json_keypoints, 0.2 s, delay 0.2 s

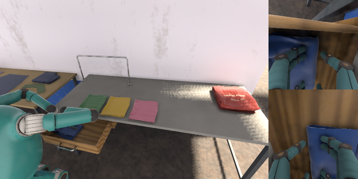R 408 -151 718, 27 0 -96, -96 0 -27, 40, tips 0 -29 146, 12 28 146, -12 28 147. L 409 -18 717, 27 1 -96, 96 1 27, 40, tips 0 29 146, 12 -28 147, -12 -28 147. Base. Camera -324 -951 1683, 80 24 -55, 25 -97 -6
{"right": {"points": [376.1, -150.3, 833.6, 437.3, -150.6, 726.0, 379.3, -150.8, 709.9], "thumb": [0.0, -29.2, 145.7], "index": [11.5, 28.0, 146.4], "middle": [-11.5, 28.2, 146.5]}, "left": {"points": [377.0, -19.7, 832.3, 438.2, -18.0, 724.8, 380.7, -18.7, 708.6], "thumb": [0.0, 28.8, 145.6], "index": [11.5, -27.9, 146.7], "middle": [-11.5, -28.2, 146.5]}, "base": [0.0, 0.0, 0.000]}

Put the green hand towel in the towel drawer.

{"right": {"points": [373.5, -150.3, 863.0, 437.8, -150.4, 757.3, 380.0, -150.6, 739.4], "thumb": [0.0, -29.3, 145.6], "index": [11.5, 28.3, 146.4], "middle": [-11.5, 27.9, 146.5]}, "left": {"points": [375.2, -20.1, 862.2, 438.9, -18.2, 756.2, 381.3, -18.7, 738.7], "thumb": [0.0, 28.9, 145.5], "index": [11.5, -28.0, 146.7], "middle": [-11.5, -28.1, 146.4]}, "base": [0.1, 0.0, 0.000]}
